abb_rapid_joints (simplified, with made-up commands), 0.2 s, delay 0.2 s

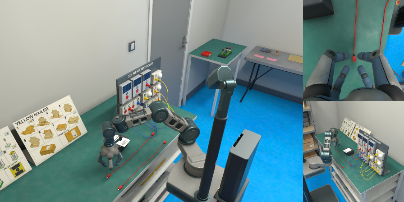R joints 36 -90 43 68 1 70 -83, 476 297 85, 0 -1 -100, -73 69 -1, 40, tips 0 -29 158, 29 0 158, 0 31 158, -30 0 158. Torso joints 586. Base. Camera -319 1044 1214, 48 -69 -53, -80 -59 4
MoveAbsJ [35.5,-90.2,43.0,67.6,0.7,70.0,-82.5], v10, fine, tool0;
g_MoveTo 40.0;
Set_thumb [0.0,-28.5,157.5];
Set_index [28.5,0.0,158.1];
Set_middle [0.0,30.5,157.7];
Set_ring [-30.3,0.0,157.6];
Set_torso [585.7];
Set_base [0.0,0.0,0.0];

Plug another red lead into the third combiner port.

MoveAbsJ [34.3,-89.6,45.3,67.6,1.1,68.1,-85.9], v50, fine, tool0;
g_MoveTo 39.7;
Set_thumb [0.0,-28.9,157.0];
Set_index [28.6,0.0,158.0];
Set_middle [0.0,30.2,157.8];
Set_ring [-30.3,0.0,157.7];
Set_base [-0.2,0.0,0.0];
